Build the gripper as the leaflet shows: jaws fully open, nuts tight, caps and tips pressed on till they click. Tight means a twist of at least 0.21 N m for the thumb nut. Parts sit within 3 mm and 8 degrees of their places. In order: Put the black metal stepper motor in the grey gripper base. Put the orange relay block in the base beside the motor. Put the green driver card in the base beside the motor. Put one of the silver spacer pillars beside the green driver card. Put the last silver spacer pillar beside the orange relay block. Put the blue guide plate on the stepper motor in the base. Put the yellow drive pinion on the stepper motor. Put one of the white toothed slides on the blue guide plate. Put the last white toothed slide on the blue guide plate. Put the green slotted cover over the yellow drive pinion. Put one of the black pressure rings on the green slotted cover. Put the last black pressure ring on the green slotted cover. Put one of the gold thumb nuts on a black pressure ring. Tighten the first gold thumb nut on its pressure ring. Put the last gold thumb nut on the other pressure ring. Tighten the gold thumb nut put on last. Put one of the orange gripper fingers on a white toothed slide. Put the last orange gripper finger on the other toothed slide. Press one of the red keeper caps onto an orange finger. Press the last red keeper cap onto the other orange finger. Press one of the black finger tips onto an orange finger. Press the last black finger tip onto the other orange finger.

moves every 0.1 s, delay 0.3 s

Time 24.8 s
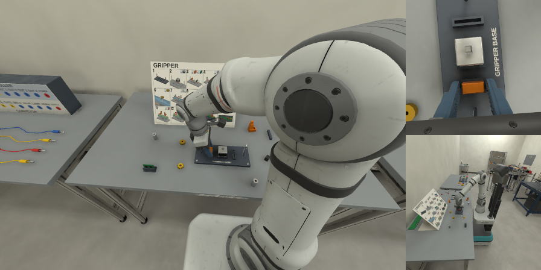C547 R512625344532595497491499400038e532517280

R500482500
R500470499500500500488
R499461499
R489460496500500502500
R474466492500500504500
R461480489500500505500
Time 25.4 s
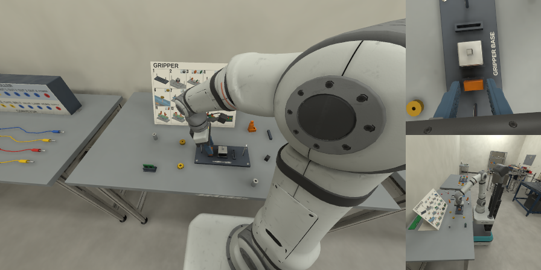C547 R512616344532595497491499400034e535516275

R453499488500500507500
R450511487500500508500
R449515486501500508500
R449516486501500508500
R449517486500500509500
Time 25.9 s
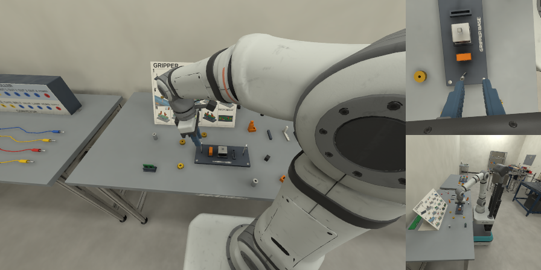C547 R494606339523597498492500400026e534516273

R450517486500500509500
R452516487500500508500
R455514488500500507500
R461512489500500507500
R468510491500500506500
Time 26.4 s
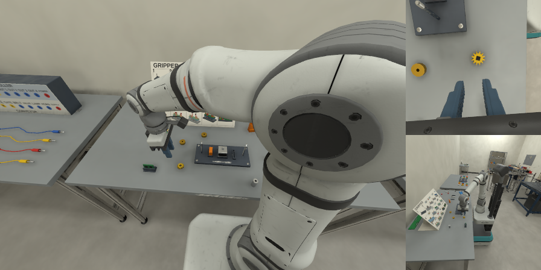C547 R467614332509600499492500400026e525518277

R474509493500500504500
R482506496
R492503498500500501500
hold
R501500500500500501500
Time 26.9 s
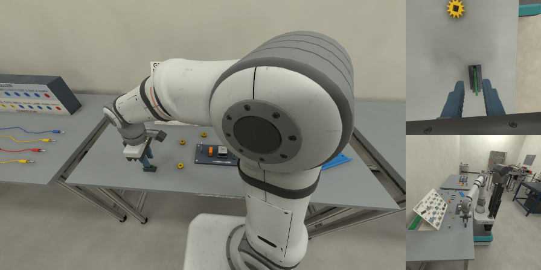C547 R450619328501600499492499400026e517520280

hold
hold
R502507500
R505513500500501500500
R504515500
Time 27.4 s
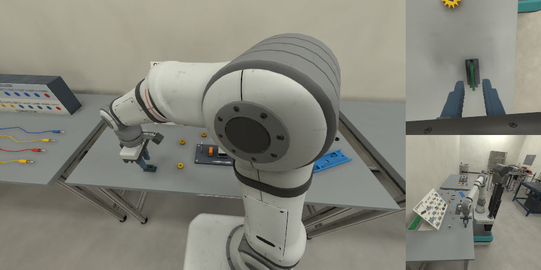C547 R449620327500600499492499400026e517520280

R501513500
R500510500
R500507500500500500474
R500504500
hold
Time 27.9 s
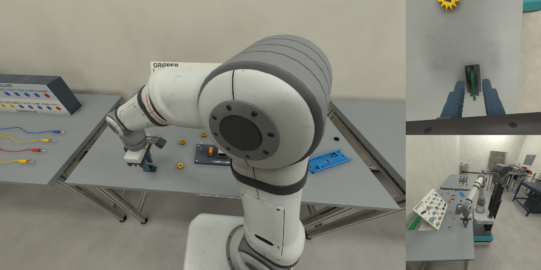C547 R450626327500600499491499400026e515520281

hold
hold
hold
R500499500
R501496500
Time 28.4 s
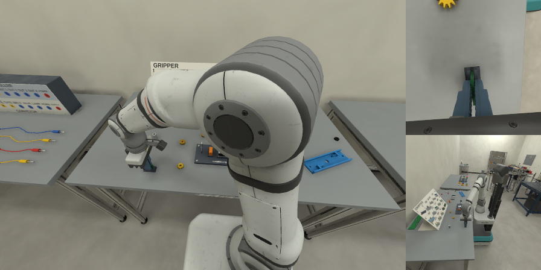C547 R450627327500600499491499400003e515521282

R501492500
R500489500
R501487501
R511489502500497500500
R523491504500493500500
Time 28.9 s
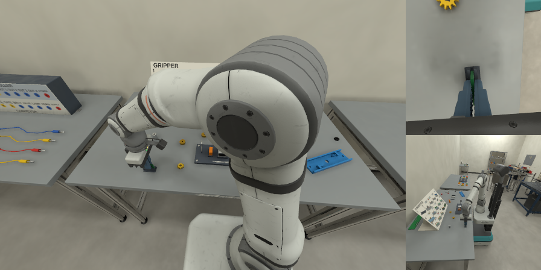C547 R450625327499600499491499400003e516520281

R535492506500488500500
R543490508500482500500
R550488509500477499500
R554488510500474499500
R555488510500472499500
